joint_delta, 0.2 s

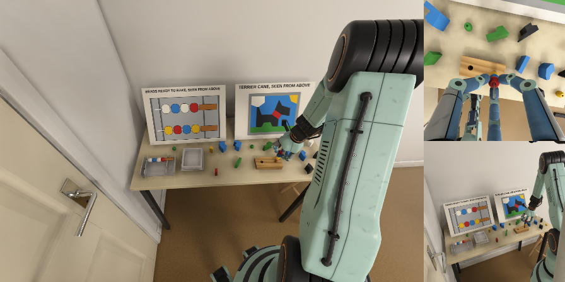R joints 48 30 117 45 20 45, 333 -345 868, 25 -7 -96, -69 -72 -13, 17, tips 0 -18 147, 14 9 147, -14 8 146. Torso joints 272. Base. Camera 42 173 1519, 58 -31 -75, -47 -88 0

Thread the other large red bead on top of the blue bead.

R500500500500500500504t500497500i503501500m498502500 B500500500
